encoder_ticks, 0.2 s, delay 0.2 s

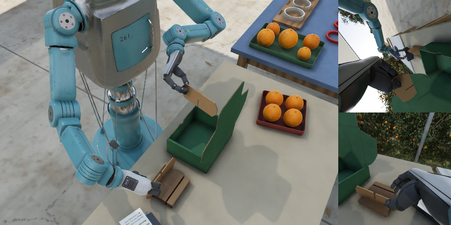R joints 37 31 4 69 67 -78 -12, 563 -344 906, -9 55 -83, 99 16 0, 32, tips 15 23 125, 23 70 125, 6 70 126. L joints 53 24 -72 129 1 -59 -25, 455 -51 1045, 94 -10 -33, 11 99 0, 0, tips 15 -39 124, 24 -53 125, 5 -52 125. Torso joints 328. Base. Camera 937 -667 1812, -44 49 -75, 74 68 1
2467,2402,2097,2828,2805,1157,1915,32,15,23,125,23,70,125,6,70,126,2654,2321,1227,3516,2056,1375,1765,0,15,-39,124,24,-53,125,5,-52,125,328,0,0,2048

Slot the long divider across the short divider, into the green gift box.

2454,2393,2094,2833,2798,1172,1914,22,15,30,125,24,66,125,7,65,126,2654,2321,1227,3516,2056,1375,1765,0,17,-51,120,22,-46,122,5,-44,121,328,0,0,2048
